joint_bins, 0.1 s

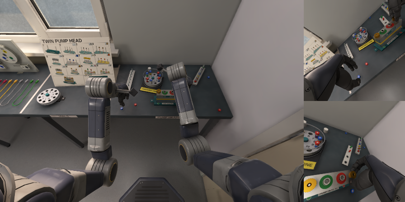R joints -18 40 4 77 -31 -92 45, 601 -155 105, 0 1 -100, 78 -63 0, 19, tips 15 29 124, 24 63 126, 7 63 125, -10 42 56, -22 42 51. L joints -14 25 8 108 -3 -97 -3, 503 141 133, -1 1 -100, -99 13 1, 31, tips 15 -24 124, 24 -70 125, 6 -70 125, -10 -40 66, -22 -39 59. Torso joints 581. Base. Head 0 52. Camera 109 0 636, 61 0 -79, 0 -100 0

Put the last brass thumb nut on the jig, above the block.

123 142 131 103 113 113 167 12 128 128 128 128 128 128 128 128 128 128 128 128 128 128 128 128 128 128 128 128 128 128 82 128 128 128 128 128 128 128 128 128 128 128 128 128 128 128 128 128 128 128 128 128
